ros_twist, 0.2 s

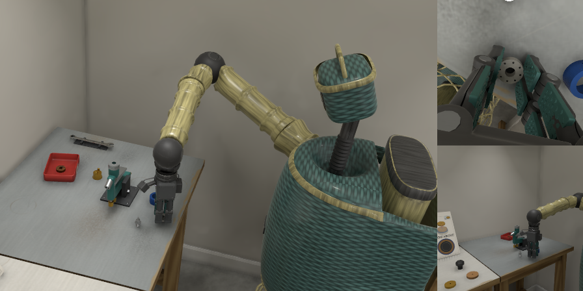R 516 7 28, 0 0 -100, 36 -93 0, 26. Camera 244 1119 1033, 10 -84 -54, -97 -20 13

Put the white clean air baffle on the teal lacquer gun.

twist: {linear: {x: 0.021, y: -0.002, z: 0.157}, angular: {x: 0.00, y: 0.00, z: 0.00}}
gripper: {position: 0.000}
